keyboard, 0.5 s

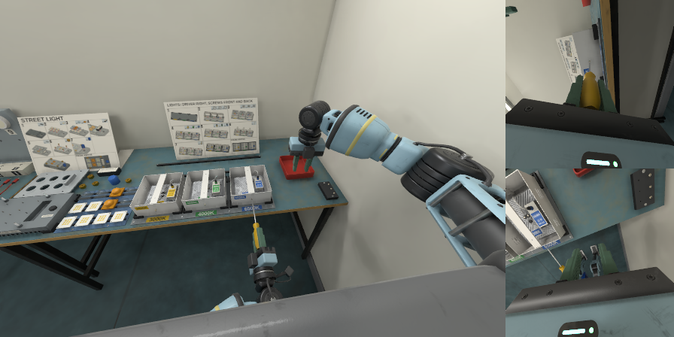R 181 424 475, -1 100 -1, 100 1 -2, 33. L 18 594 302, -13 0 99, -40 91 -5, 25. Base. Head -8 42. Camera 638, 0 67 74, 100 0 0

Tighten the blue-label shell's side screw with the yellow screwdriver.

L> a2 r1 w18 x25
